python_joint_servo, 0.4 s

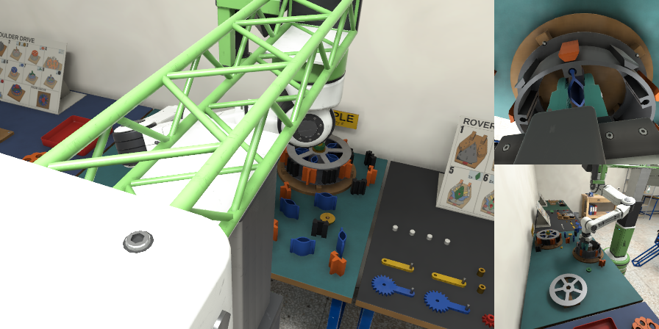R joints -113 77 111 99 -73 -71 -28, 529 364 81, 0 -1 -100, 61 -80 1, 22. Torso joints 537. Base. Camera -443 -203 984, 73 31 -60, 39 -92 0
arm.servo_j([-1.981, 1.339, 1.944, 1.722, -1.276, -1.247, -0.484])
arm.gripper.move(0.022)
torso.move(0.537)
base.move(0.000, 0.000, 0.000)

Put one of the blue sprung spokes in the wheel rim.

arm.gripper.move(0.037)
